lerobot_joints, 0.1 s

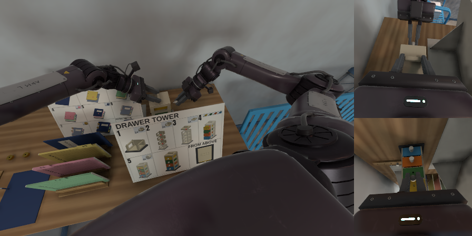R joints 49 69 -53 96 -63 20 39, 504 -246 146, 17 65 -74, -97 26 0, 14. L joints 96 12 -111 72 -25 41 -112, 529 -152 209, -20 -74 -64, -97 26 0, 43. Torso joints 750. Base. Camera 118 -36 649, 49 -26 -83, -47 -88 0
{"right_j1.pos": 48.7, "right_j2.pos": 68.9, "right_j3.pos": -53.2, "right_j4.pos": 96.3, "right_j5.pos": -63.3, "right_j6.pos": 19.6, "right_j7.pos": 38.7, "right_grip.pos": 13, "left_j1.pos": 95.9, "left_j2.pos": 11.6, "left_j3.pos": -111.4, "left_j4.pos": 72.0, "left_j5.pos": -25.5, "left_j6.pos": 40.7, "left_j7.pos": -111.6, "left_grip.pos": 39, "t1.pos": 750.4, "forward.pos": 0.0, "left.pos": 0.0, "turn_left.pos": 0.0}

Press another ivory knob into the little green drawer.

{"right_j1.pos": 48.5, "right_j2.pos": 68.7, "right_j3.pos": -53.3, "right_j4.pos": 96.0, "right_j5.pos": -63.1, "right_j6.pos": 19.4, "right_j7.pos": 38.5, "right_grip.pos": 0, "left_j1.pos": 95.8, "left_j2.pos": 11.4, "left_j3.pos": -111.7, "left_j4.pos": 71.8, "left_j5.pos": -25.6, "left_j6.pos": 40.4, "left_j7.pos": -111.7, "left_grip.pos": 30, "t1.pos": 750.1, "forward.pos": 0.0, "left.pos": 0.0, "turn_left.pos": 0.0}
